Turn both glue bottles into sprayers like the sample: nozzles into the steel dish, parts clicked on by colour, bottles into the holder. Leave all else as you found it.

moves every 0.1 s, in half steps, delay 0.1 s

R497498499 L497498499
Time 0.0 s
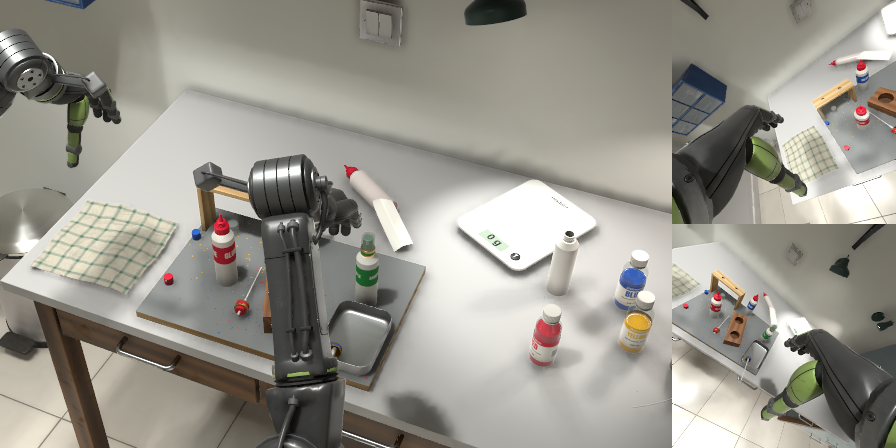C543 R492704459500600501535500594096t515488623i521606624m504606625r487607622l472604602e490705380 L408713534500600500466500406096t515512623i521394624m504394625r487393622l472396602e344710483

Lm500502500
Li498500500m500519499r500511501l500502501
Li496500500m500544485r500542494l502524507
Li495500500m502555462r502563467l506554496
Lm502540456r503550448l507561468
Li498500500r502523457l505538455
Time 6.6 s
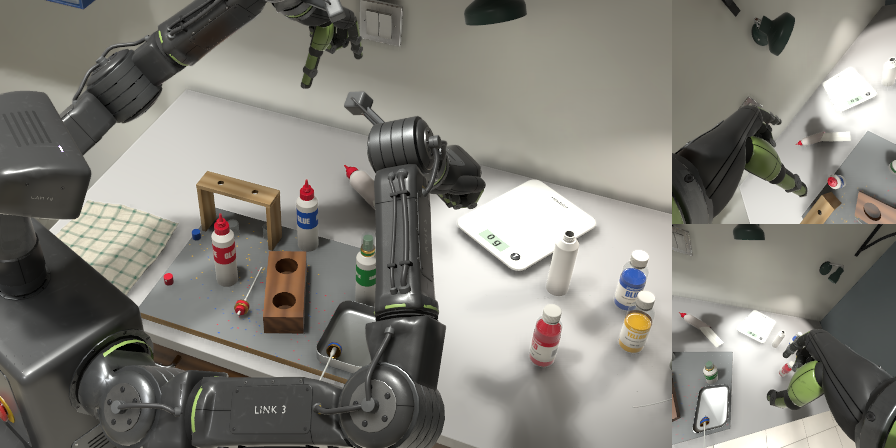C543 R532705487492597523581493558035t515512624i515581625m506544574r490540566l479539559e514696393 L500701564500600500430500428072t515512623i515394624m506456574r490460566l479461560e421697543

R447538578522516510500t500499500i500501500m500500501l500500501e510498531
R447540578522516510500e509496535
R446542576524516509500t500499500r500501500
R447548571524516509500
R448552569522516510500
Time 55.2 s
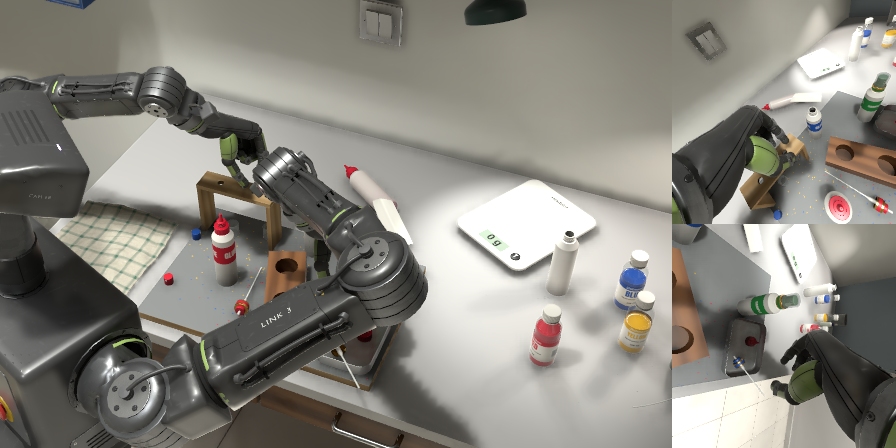C543 R504760494508584446586522547017t515524624i515570625m506543574r490541566l479539560e513695442 L464752558521594475424500436006t515468624i516438625m506456574r490460566l479460559e364728573

R481584506485504492500l500500499e484542570
R487564504492502496500e493540544
R492542501e495526525
R496520499500500500500e501514508 L499498496
R497504499e501506502
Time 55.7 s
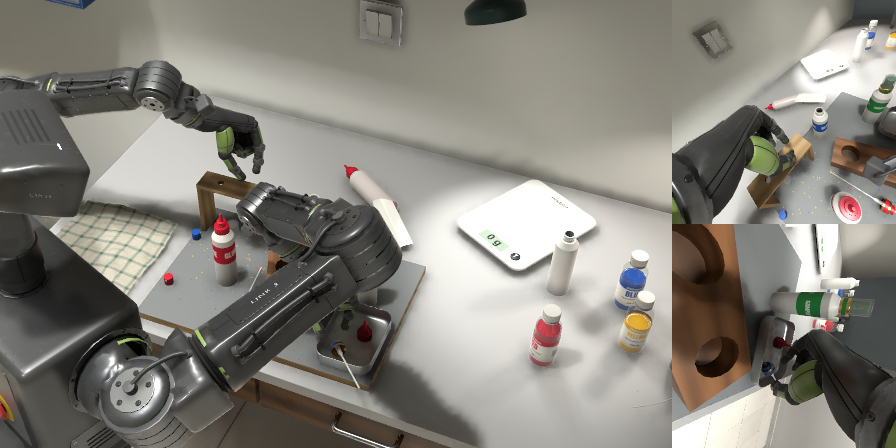C543 R500779496511575435589522540017t515524624i515570625m506543574r490541566l478539559e507702459 L464751560522594475424501435006t515468624i516438625m506456574r490460566l479460559e362728573

hold
hold
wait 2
R501498496 L501498496
R503498495 L503498495
hold
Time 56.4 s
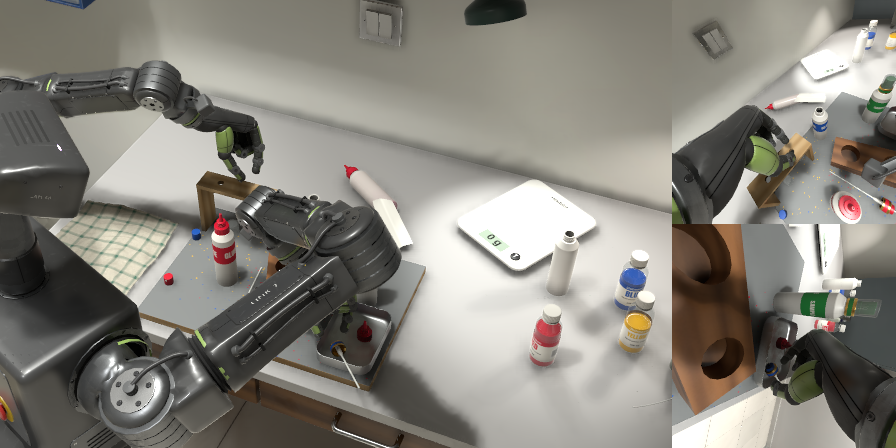C543 R500780496511575435589522540017t515524624i515570625m506543574r490541566l478539559e507703459 L463751560522594475424501435006t515468624i516438625m506456574r490460566l479460559e362728573

hold
hold
R499502498
R501508496
R503514491
R505518488
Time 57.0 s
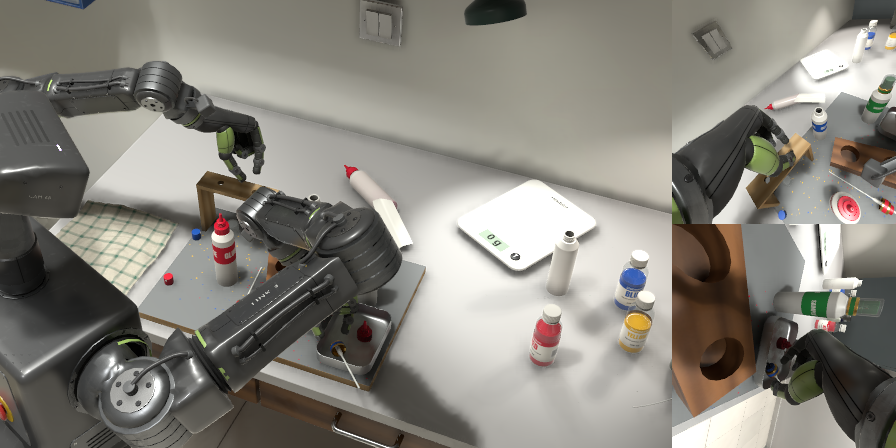C543 R500781496511575435589522540017t515524624i515570625m506543574r490541566l478539559e508703459 L464751560522594475424501435006t515468624i516438625m506456574r490460566l479460559e362728573

R505520488
R505520490500500500500
R503514491
R502508493
hold
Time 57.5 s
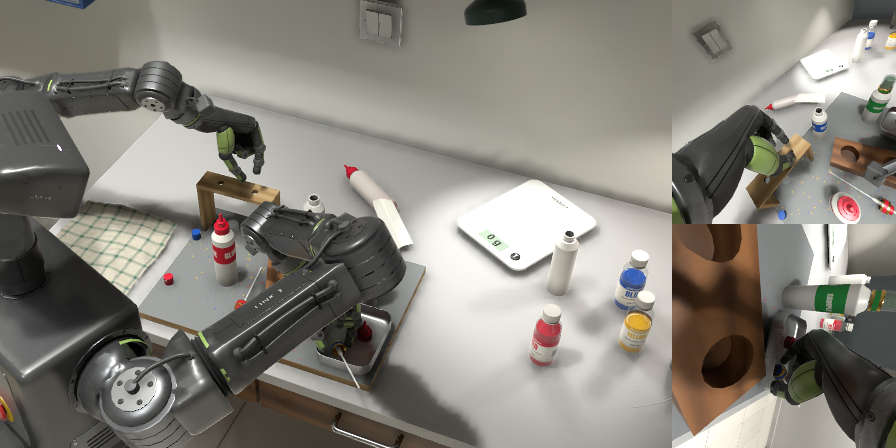C543 R501786493511575434589522540017t515524624i515570625m506543574r490541566l478539559e509706458 L464751560522594475424501435006t515468624i516438625m506456574r490460566l479460559e362728573

hold
Rt500505500i500496500
hold
hold
Rt500504500i500496500
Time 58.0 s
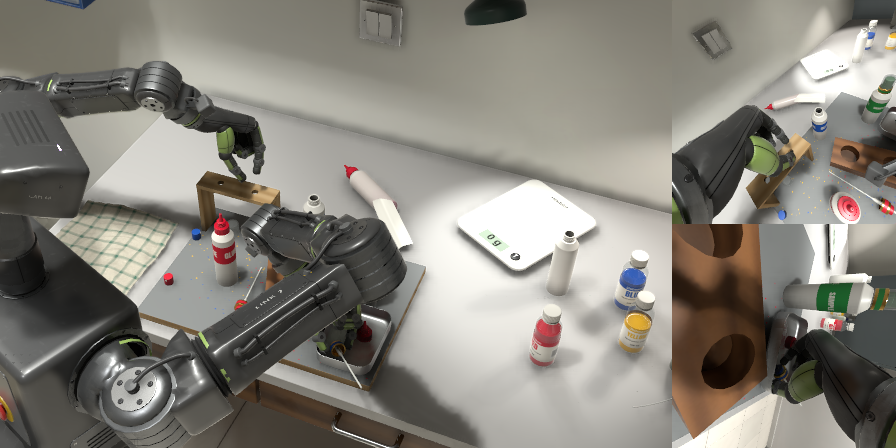C543 R502786493511575434589522540012t515528624i516567625m506543574r490541566l478539559e509707458 L464751560522594475424501435006t515468624i516438625m506456574r490460566l479460559e362728573

Rt500499500i499500500
Rt500505499i500495499m500500499r500500499
Rt501510497i501490497m500500497r500500497l501501498
Rt501514496i502487496
Rm500500497r500500497l501501497
Rt501513496i502487496m500500497r500500497
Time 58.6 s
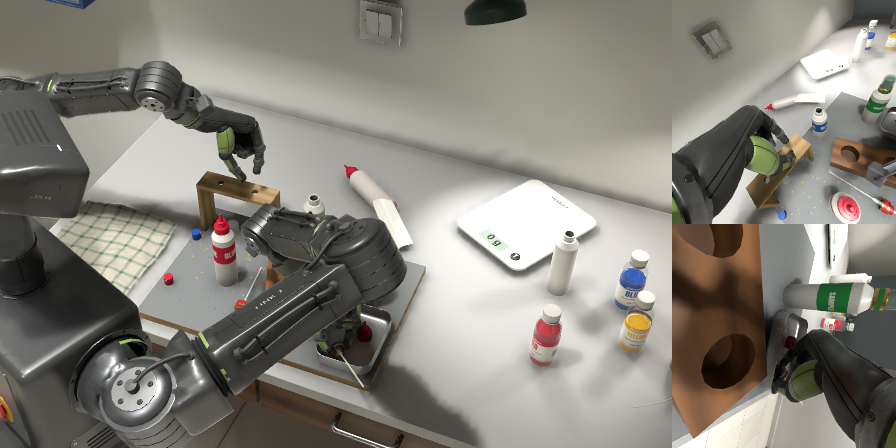C543 R502786493511575434589522540009t515530624i515564625m506543572r490541564l479540557e509707458 L464751560522594475424501435006t515468624i516438625m506456574r490460566l479460559e362728573

R499500498m500500497l500500498
Rm500500497r500500497l500500498
Rm500500497l500500498
R499498498m500500497r500500497l500500498
R498492501
R497482505m500500497r499501497l500501498
